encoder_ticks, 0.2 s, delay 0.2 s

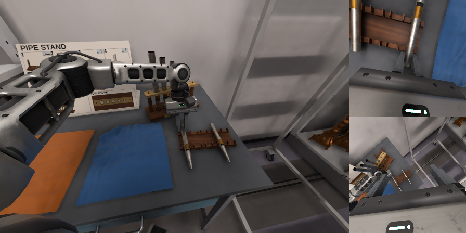R joints 143 25 -86 78 -75 105 -124, 428 -111 1279, 57 0 -82, 0 -100 0, 110. L joints 94 29 -99 82 111 -84 -106, 460 100 843, -23 -16 -96, -40 92 -6, 18. Torso joints 310. Base. Camera 121 26 1193, 73 23 -64, 30 -95 0
3679,2333,1075,2941,1191,3244,635,110,3114,2378,916,2985,3307,1095,839,18,310,0,0,2048

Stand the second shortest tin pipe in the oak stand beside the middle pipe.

3679,2334,1075,2941,1191,3244,636,110,3147,2376,939,2982,3321,1053,850,14,310,0,0,2048
